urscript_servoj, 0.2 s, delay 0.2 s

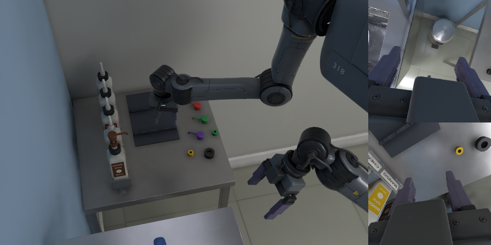R joints 0 0 40 89 34 -90 58, 305 -520 946, 0 0 -100, -76 65 1, 54. L joints 12 18 -57 132 -1 -100 45, 350 -3 1184, 47 -15 -87, -30 -96 0, 94. Torso joints 686. Base. Camera 864 371 2243, -36 -51 -78, -81 58 0
servoj([0.0061, 0.0005, 0.6921, 1.5559, 0.5884, -1.5665, 1.0043]) # right
rq_move(109) # right
servoj([0.2036, 0.3228, -0.9961, 2.2959, -0.0212, -1.7439, 0.7795]) # left
rq_move(0) # left
set_torso([0.686])
set_base([0.000, 0.000, 0.0000])

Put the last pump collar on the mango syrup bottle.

servoj([-0.1193, -0.1584, 0.8061, 1.6358, 0.1710, -1.4378, 0.4600]) # right
servoj([0.2044, 0.3234, -0.9970, 2.2961, -0.0216, -1.7434, 0.7809]) # left
